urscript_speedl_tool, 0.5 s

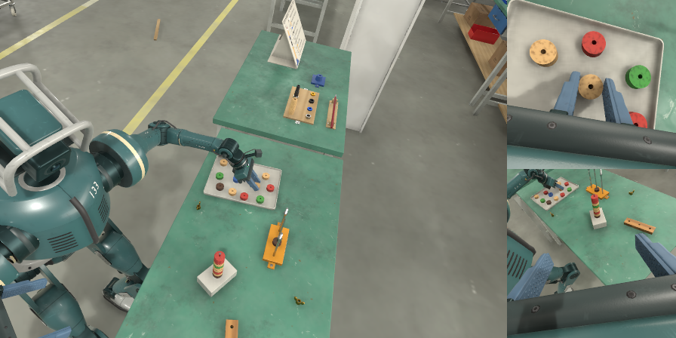R -295 691 247, 66 50 56, 66 -4 -75, 110. L 152 1022 894, 61 79 -10, -17 0 -99, 31. Base. Camera 1045, 10 72 69, 99 -14 0

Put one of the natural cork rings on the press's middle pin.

speedl(in_tool([0.000, 0.000, 0.000, 0.00, 0.00, 0.00]), a=5) # right
rq_move(0) # right
speedl(in_tool([0.035, 0.007, -0.040, 0.00, 0.00, 0.00]), a=5) # left
rq_move(253) # left
set_base([0.000, 0.000, 0.000])
